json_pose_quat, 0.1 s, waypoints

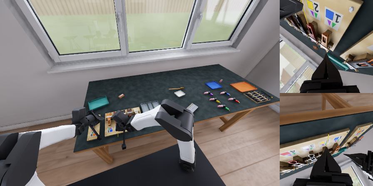R 384 28 45, 61 30 -74, 6 91 41, 0. L 478 119 74, 67 -43 -60, -8 76 -64, 0. Camera 32 -25 710, 69 -22 -69, -30 -95 0
{"right": {"position": [0.384, 0.028, 0.045], "rotation": [0.309, 0.096, 0.927, 0.192], "gripper": 0.000}, "left": {"position": [0.478, 0.119, 0.074], "rotation": [0.327, -0.157, 0.881, -0.305], "gripper": 0.000}}

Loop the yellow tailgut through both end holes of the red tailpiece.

{"right": {"position": [0.394, 0.027, 0.045], "rotation": [0.306, 0.093, 0.928, 0.192]}, "left": {"rotation": [0.323, -0.160, 0.882, -0.303]}}
